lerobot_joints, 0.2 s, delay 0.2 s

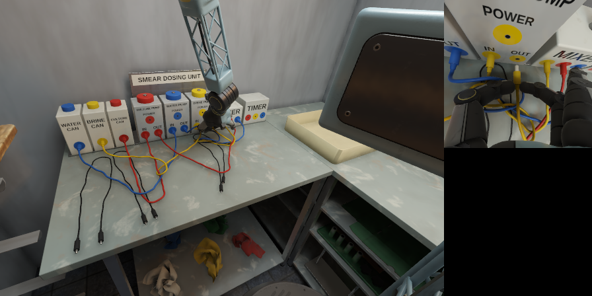R joints -13 79 -25 102 2 -28 115, 763 -177 857, 52 -31 -79, -27 -94 19, 7, tips 0 -18 158, 30 107 171, 0 13 160, -30 95 176. Torso joints 803. Camera 119 391 1332, 59 -58 -56, -67 -74 7
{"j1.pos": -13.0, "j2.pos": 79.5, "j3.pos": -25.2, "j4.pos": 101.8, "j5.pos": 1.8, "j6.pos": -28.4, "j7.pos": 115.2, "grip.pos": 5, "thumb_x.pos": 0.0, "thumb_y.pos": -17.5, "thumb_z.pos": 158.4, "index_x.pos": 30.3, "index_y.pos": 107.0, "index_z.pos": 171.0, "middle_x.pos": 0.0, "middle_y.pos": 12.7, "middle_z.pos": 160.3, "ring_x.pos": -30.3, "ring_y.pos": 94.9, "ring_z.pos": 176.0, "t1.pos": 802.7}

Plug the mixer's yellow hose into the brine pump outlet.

{"j1.pos": -13.0, "j2.pos": 79.5, "j3.pos": -25.2, "j4.pos": 101.6, "j5.pos": 1.8, "j6.pos": -28.2, "j7.pos": 115.1, "grip.pos": 0, "thumb_x.pos": 0.0, "thumb_y.pos": -8.5, "thumb_z.pos": 153.4, "index_x.pos": 30.3, "index_y.pos": 106.0, "index_z.pos": 172.0, "middle_x.pos": 0.0, "middle_y.pos": -0.2, "middle_z.pos": 153.4, "ring_x.pos": -30.3, "ring_y.pos": 91.9, "ring_z.pos": 177.2, "t1.pos": 802.7}
